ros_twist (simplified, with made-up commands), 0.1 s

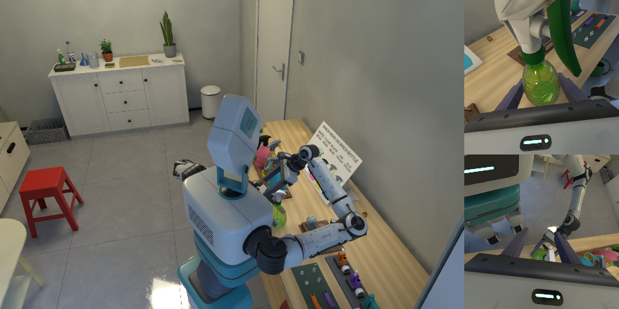R 301 86 316, -35 50 -80, 60 77 21, 70. L 405 100 55, 34 -73 -60, -91 -42 -1, 85. Base. Camera -428 -734 1239, 46 68 -57, 82 -57 -2

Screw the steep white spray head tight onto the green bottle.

right_twist: {linear: {x: 0.094, y: 0.018, z: -0.071}, angular: {x: -0.47, y: -0.45, z: 0.33}}
right_gripper: {position: 0.070}
left_twist: {linear: {x: 0.000, y: 0.000, z: 0.000}, angular: {x: 0.00, y: 0.00, z: 0.00}}
left_gripper: {position: 0.080}
cmd_vel: {linear: {x: 0.000, y: 0.000}, angular: {z: 0.00}}
